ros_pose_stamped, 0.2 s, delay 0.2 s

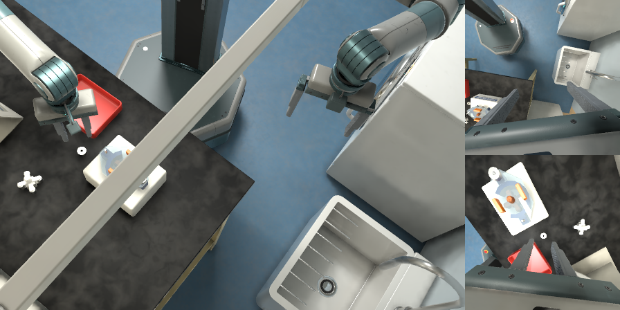R 658 -61 143, 0 0 -100, 56 -83 0, 46. L 503 488 335, 1 0 -100, 0 100 0, 128. Camera 1070 331 1282, -40 0 -92, -30 94 13
right_pose: {position: {x: 0.6577, y: -0.0614, z: 0.1428}, orientation: {x: 0.956, y: 0.294, z: 0.001, w: 0.001}}
right_gripper: {position: 0.0464}
left_pose: {position: {x: 0.5032, y: 0.4881, z: 0.3355}, orientation: {x: 0.000, y: 1.000, z: 0.000, w: 0.003}}
left_gripper: {position: 0.1280}

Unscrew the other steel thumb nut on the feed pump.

right_pose: {position: {x: 0.6742, y: 0.0039, z: 0.1723}, orientation: {x: 0.997, y: -0.081, z: -0.001, w: 0.001}}
left_pose: {position: {x: 0.5034, y: 0.4885, z: 0.3352}, orientation: {x: 0.000, y: 1.000, z: -0.001, w: 0.003}}
